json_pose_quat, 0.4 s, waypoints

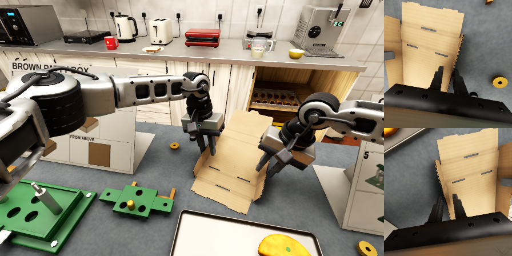R 461 -160 44, 8 23 -97, 35 90 24, 23. L 521 -1 43, -10 -22 -97, 35 91 -24, 23. Base. Camera 126 9 430, 79 8 -61, 10 -99 0
{"right": {"position": [0.461, -0.160, 0.044], "rotation": [0.018, 0.183, 0.976, 0.119], "gripper": 0.023}, "left": {"position": [0.521, -0.001, 0.043], "rotation": [0.028, -0.184, -0.976, 0.116], "gripper": 0.023}, "base": [0.000, 0.000, 0.000]}

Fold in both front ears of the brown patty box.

{"right": {"position": [0.396, -0.140, 0.037], "rotation": [-0.123, 0.163, 0.968, 0.147], "gripper": 0.000}, "left": {"position": [0.461, 0.028, 0.037], "rotation": [0.170, -0.197, -0.961, 0.093], "gripper": 0.000}}
